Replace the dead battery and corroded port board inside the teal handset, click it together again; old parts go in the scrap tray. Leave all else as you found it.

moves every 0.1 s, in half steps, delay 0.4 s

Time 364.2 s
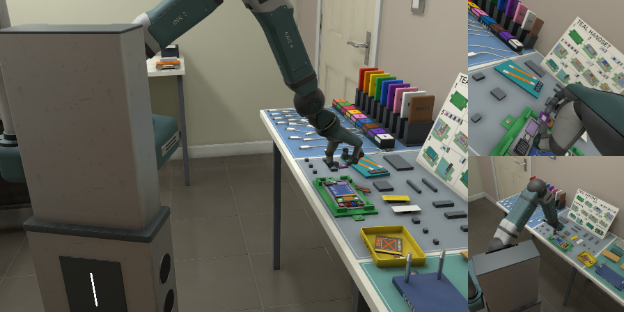C523 R569630528499600509599500514012t516527608i519563608m507545562e499501505

hold
hold
R500510500502502500500
R500520500502504500500
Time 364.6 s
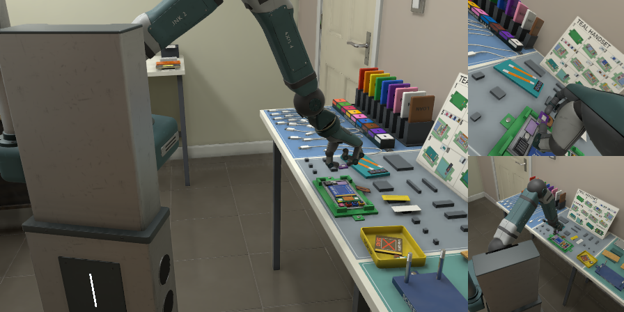C523 R569630528499600509599500514012t516527608i519563608m507545562e499501505

R502532500504506501500
R502538502504506501500
R500534500504506501500
R500524500
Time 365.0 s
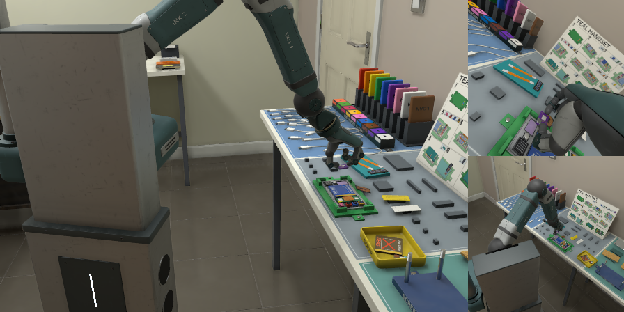C523 R569630528499600509599500513012t516527608i519563608m507545562e499502505

R500512500502502500500
hold
hold
hold
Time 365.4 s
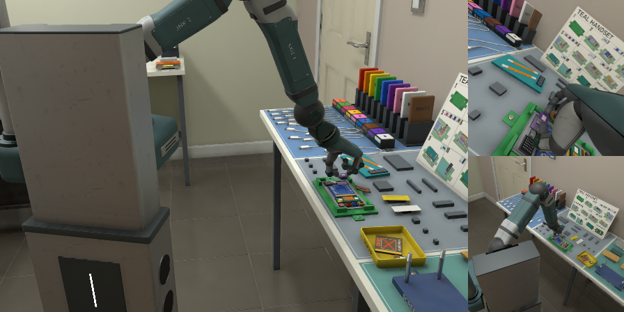C523 R570637528499599512600500509012t516527608i519563608m507545562e503507506

hold
hold
R498500502
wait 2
Rt501503497
hold
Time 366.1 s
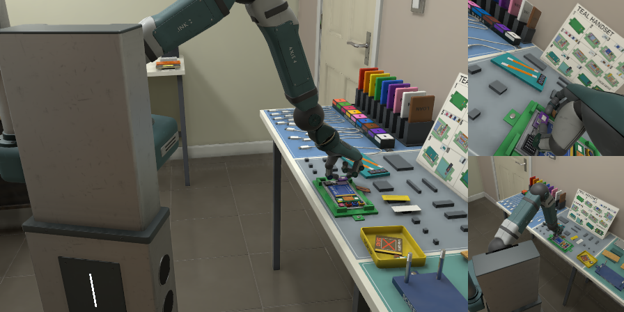C523 R570639528499599513600500508012t516527608i519563608m507545562e504508506

hold
R500506498500502500500
R502510498502502500500
R502512498
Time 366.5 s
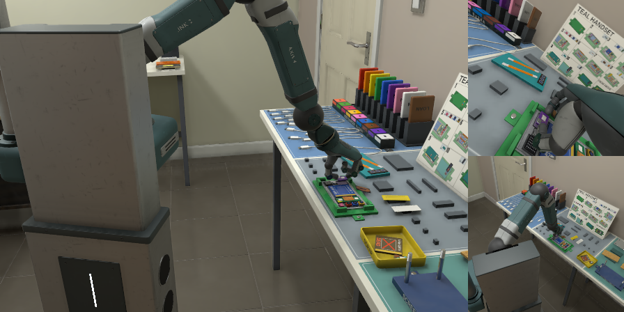C523 R569639529499599513600500508012t517527608i519563608m507545562e504508506

R500510500
R498506500
hold
R500504500
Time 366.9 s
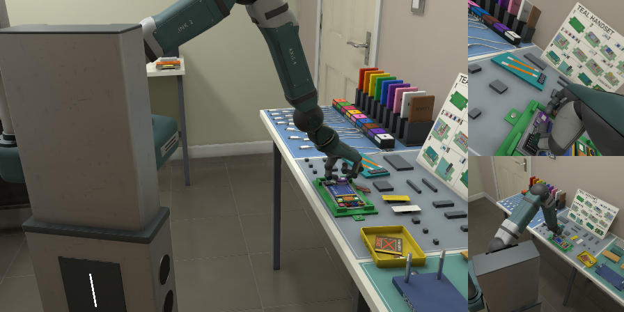C523 R569640528499599513600500507012t518527607i519563608m507545562e504509506

hold
hold
R498500500
R498496500
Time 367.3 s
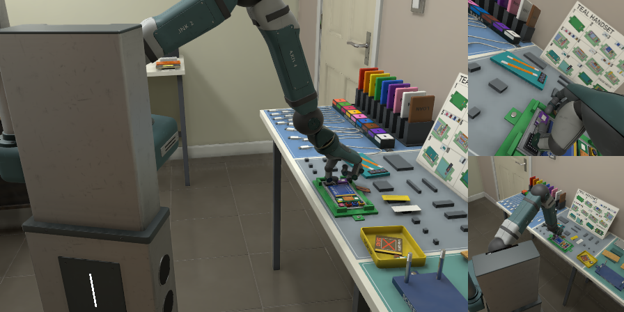C523 R570641528500599514600500507012t518527607i519563608m507545562e505510506

hold
R500498500498498500500
R500500500496496501500t498503498
R500500500496496501500
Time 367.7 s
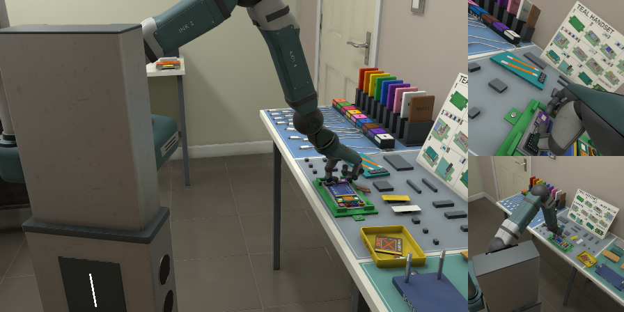C523 R570641528499599514600500507013t518526607i519563608m507545562e505510506

R500500500498496500500
R500498500498496498500
R500500500498496498500
R500500500498496500500
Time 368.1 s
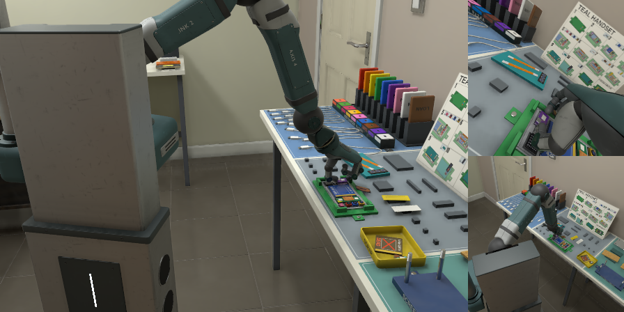C523 R569641528499599512600500508013t518526607i519563608m507545562e505509506

R500500500498496500500
R500498500498496500500
R500500500498496500500
R500500500498496500500
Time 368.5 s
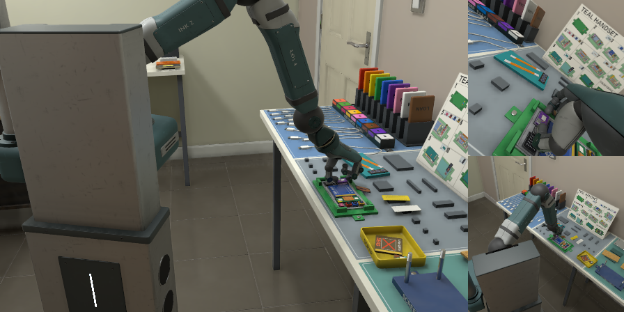C523 R569640528499599510599500511012t517526608i519563608m507545562e505509506

hold
hold
R500500500
R500500500502502500500
